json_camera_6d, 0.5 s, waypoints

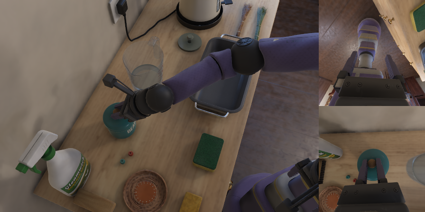R -117 15 752, -66 19 73, 26 -85 46, 20. L 290 168 535, 5 49 87, -39 -79 47, 68. Camera 755, -5 -49 -87
{"right": {"position": [-0.117, 0.015, 0.752], "rotation": [-0.704, -0.495, -0.509, 0.263, -0.848, 0.460], "gripper": 0.020}, "left": {"position": [0.290, 0.168, 0.535], "rotation": [-0.918, 0.367, -0.150, -0.393, -0.790, 0.472], "gripper": 0.068}}

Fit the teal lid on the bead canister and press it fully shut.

{"right": {"position": [-0.114, 0.020, 0.759], "rotation": [-0.708, -0.493, -0.505, 0.262, -0.848, 0.461], "gripper": 0.000}, "left": {"position": [0.291, 0.168, 0.534], "rotation": [-0.918, 0.367, -0.150, -0.393, -0.790, 0.471], "gripper": 0.068}}
